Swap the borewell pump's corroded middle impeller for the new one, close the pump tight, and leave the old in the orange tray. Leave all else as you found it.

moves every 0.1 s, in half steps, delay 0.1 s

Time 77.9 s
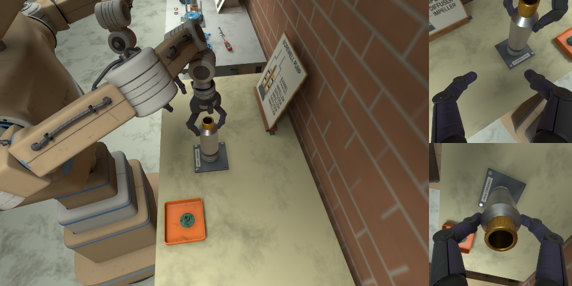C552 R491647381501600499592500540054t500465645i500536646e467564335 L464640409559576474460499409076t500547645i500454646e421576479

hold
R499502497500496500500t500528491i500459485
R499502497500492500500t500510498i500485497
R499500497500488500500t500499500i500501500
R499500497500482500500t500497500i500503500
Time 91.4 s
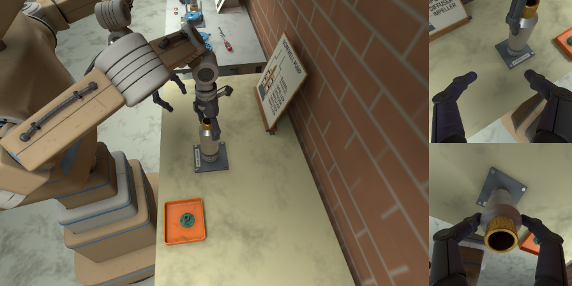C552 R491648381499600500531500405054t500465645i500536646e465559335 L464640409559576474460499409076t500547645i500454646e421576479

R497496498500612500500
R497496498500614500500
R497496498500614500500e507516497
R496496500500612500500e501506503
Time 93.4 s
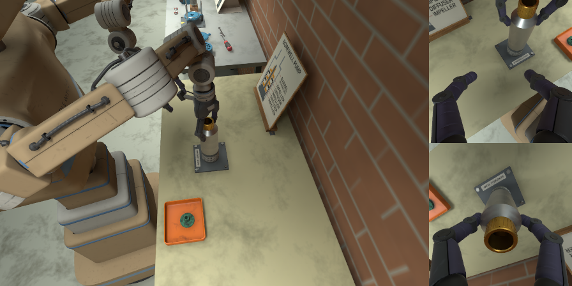C552 R491649381501600499560500580054t500465645i500536646e467563335 L464640409559576474460499409076t500547645i500454646e421576479

R498496499501590498500
R498496499500568500500
R498496499500536500500
hold
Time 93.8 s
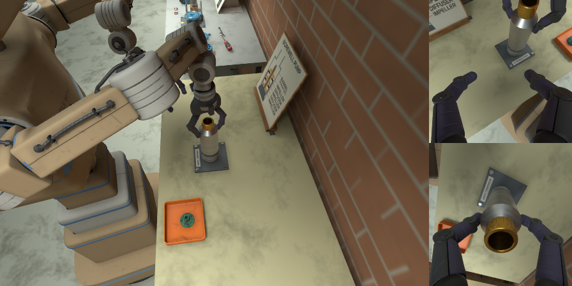C552 R491649381501600498591500542054t500465645i500536646e468565335 L464640409559576474460499409076t500547645i500454646e421576479

hold
R498496499500496500500t500528491i500459485
R498496499500494500500t500510498i500485497
R498496499500490500500t500499500i500501500
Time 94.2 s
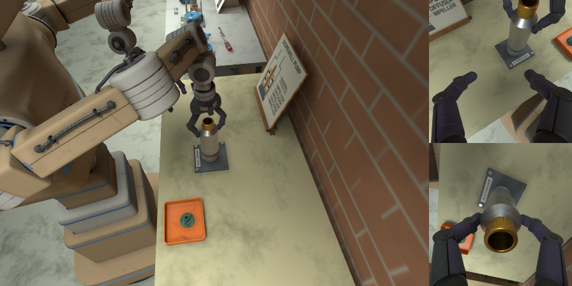C552 R491649381501600498591500542055t500465645i500536646e468565335 L464640409559576474460500409076t500547645i500454646e421576479

R499496497500484500500t500497500i500503500
R498496499500468500500t500496500i500505500e494488501
R497498498501448498500t500493500i500507500
R498498496500428500500t500493500
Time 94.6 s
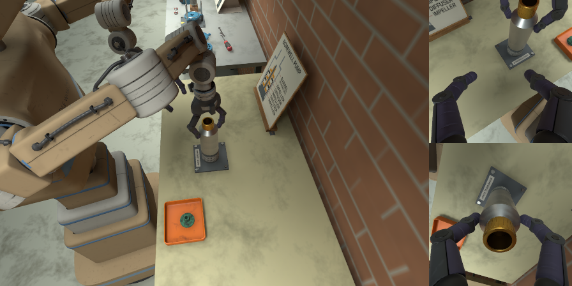C552 R491649382501600499579500562065t500459645i500540646e467563335 L464640409559576474460499409076t500547645i500454646e421576479

R499498497500412500500t500495500i500503500
R497498498500402500500t500499500
R497498498500400500500
R498496496500396500500e489478503
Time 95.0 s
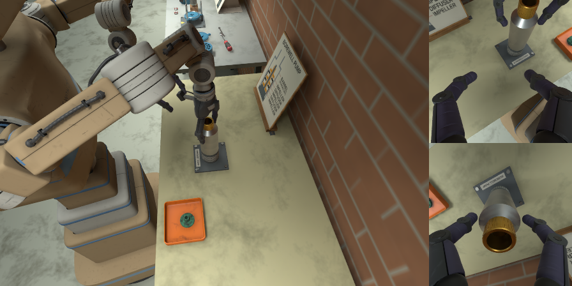C552 R491649381502600500523500597072t500455645i500543646e466560334 L464640409559576474460499409076t500547645i500454646e421576479

R498496496500396500500
R497496498500398500500
R498498499500398500500
R499498497500396500500e502504501
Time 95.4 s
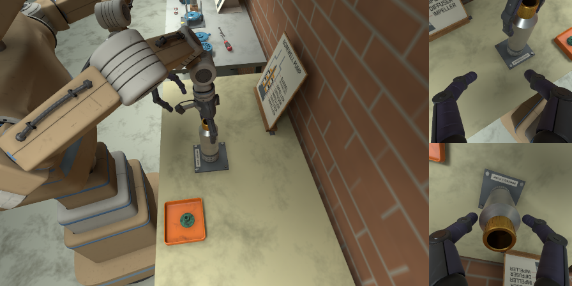C552 R491649381501600501450500587072t500455645i500543646e464556335 L464640409559576474460499409076t500547645i500454646e421576479

R498498496500398500500
R498498496500396500500e504508500
R498496499500398500500
R498498499500398500500e502510504
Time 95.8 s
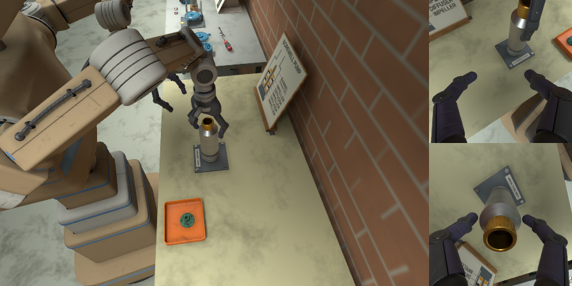C552 R491649381500600501405500530072t500455645i500543646e464556334 L464640409559576474460499409076t500547645i500454646e421576479

R498498499500396500500e502510504
R498498499500398500500e502510504
R497496498500400500500
R497498498500416500500e499504506
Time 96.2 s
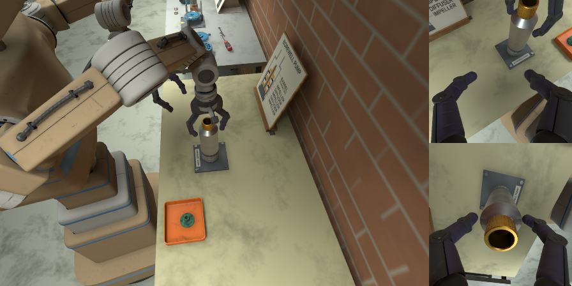C552 R491649381499600501409499458072t500455645i500543646e464556335 L464640409559576474460499409076t500547645i500454646e421576479

R498496499501436498500
R498498499500462500500e503510502
hold
hold
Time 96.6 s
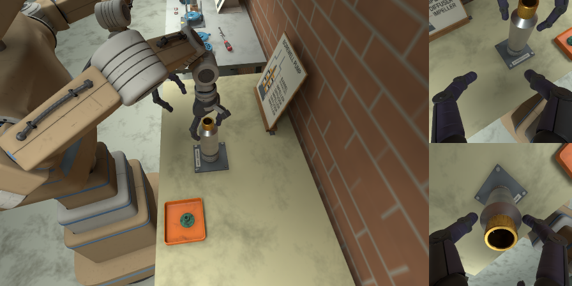C552 R491649381499600501427500432072t500455645i500543646e465557335 L464640409559576474460499409076t500547645i500454646e421576479

hold
Rt500512500i500488500
hold
Rt500512500i500488500
Rt500504500i500492499
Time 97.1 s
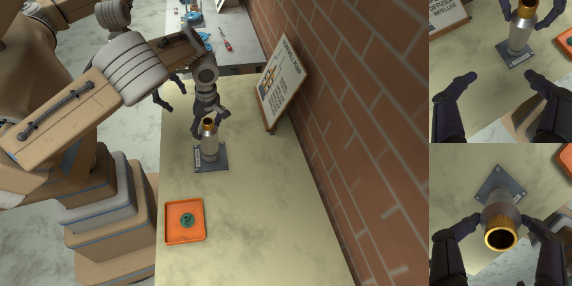C552 R491649381499600501426500432056t500464646i500536647e465557335 L464640409559576474460499409076t500547645i500454646e421576479

Rt500518496i500472493
Rt500531490i500454482
R499498497500512500500t500535487i500450477
R499498497500536500500t500537486i500448476
R498496496501562498500i500448475
R497496498501582498500
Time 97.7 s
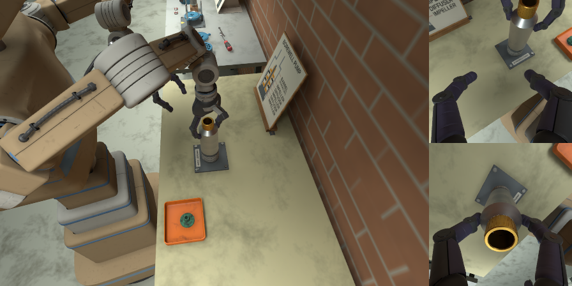C552 R491649381499600501413500451054t500465645i500535646e466559334 L464640409559576474460499409076t500547645i500454646e421576479

R497498498500594500500
R497496498500598500500
R497496498500598500500
R497498498500598500500
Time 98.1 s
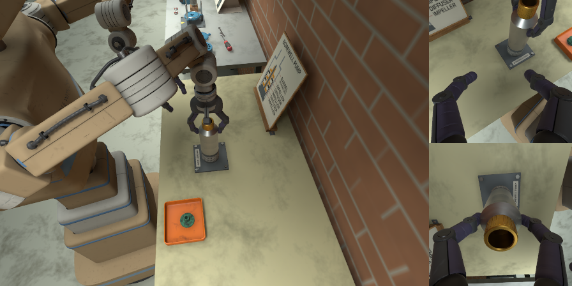C552 R491649381500600501402500518054t500465645i500535646e468563333 L464640409559576474460499409076t500547645i500454646e421576479

R497496498500600500500e501506503
R495496497500600500500e498498503
R494496499500598500500e498500503
R496498500500600500500e497500505
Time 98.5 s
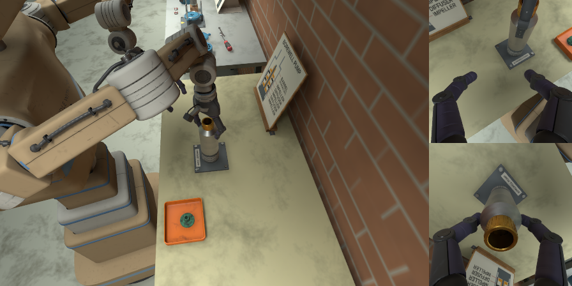C552 R491649381501600501438500579054t500465645i500535646e468563333 L464640409559576474460499409076t500547645i500454646e421576479

R496496500500596500500
R496496500500590500500e496502510
R496498500500582500500
R496496500500572500500e495498509
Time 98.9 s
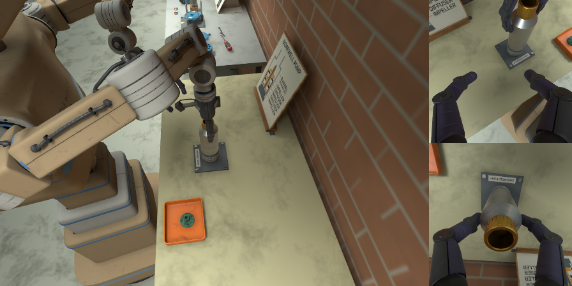C552 R491649381502600500499500600054t500465645i500535646e468564333 L464640409559576474460500409076t500547645i500454646e421576479

R496496500500560500500
R494496501500552500500
R494496501500542500500e498502508
R494496501500536500500
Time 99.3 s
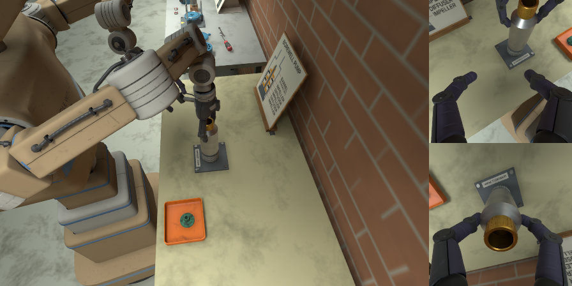C552 R491649381502600500536500593054t500465645i500535646e468563334 L464640409559576474460500409076t500547645i500454646e421576479

R494496501500526500500e495496509
hold
hold
hold
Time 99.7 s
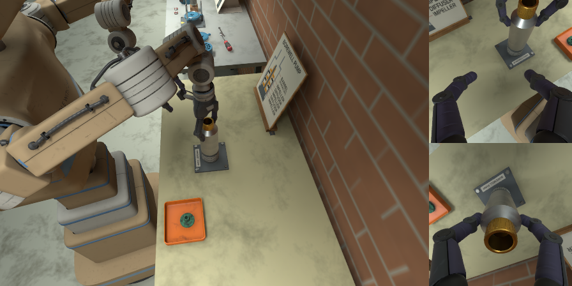C552 R490649381501600499546500589054t500465645i500535646e467563334 L464640409559576474460499409076t500547645i500454646e421576479

R501498498t500529491i500459484
Rt500510498i500485497
Rt500499500i500501500
R501496498t500497500i500503500
R501482498t500496500i500505500
R499464497t500485500i500515500
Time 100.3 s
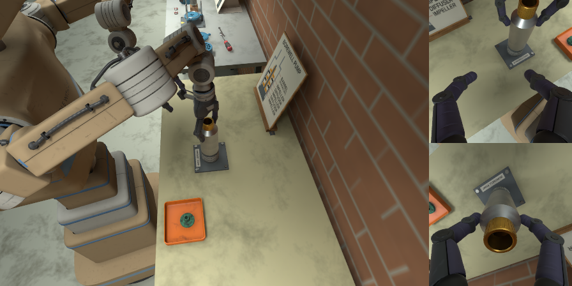C552 R491648381501600499547500588061t500461646i500538646e467562334 L464640409559576474460499409076t500547645i500454646e421576479

R499436494501500498500t500484500e482458498
R501420487502500497500t500489500i500510500e480444487
R507430458506500487500t500498500i500503500e497448440
R516452428510500476500e515460392
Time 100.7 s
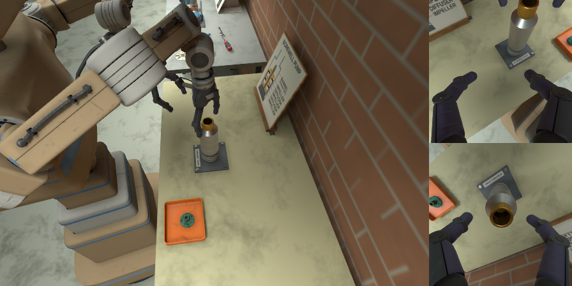C552 R492634378506600501547496588088t500447646i500551647e465552328 L464640409559576473460499409076t500547645i500454646e421576479

R524470407514500469500e518474368
R526478405515500467500e509484367
R521484412514500469500e499494380
R518484417513500471500
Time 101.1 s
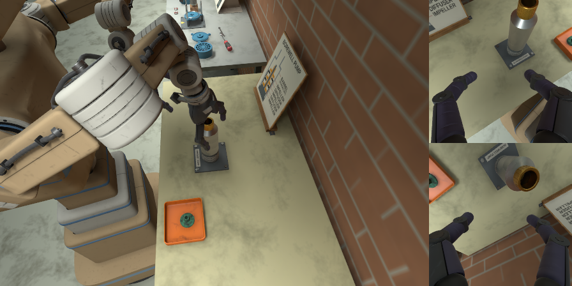C552 R498629360529595513543475587086t500448646i500551647e466547300 L464640409559576474460499409076t500547645i500454646e421576479

R514488436511500479500
R509490459506500487500
R503494480501500494500
R499496494499500497500
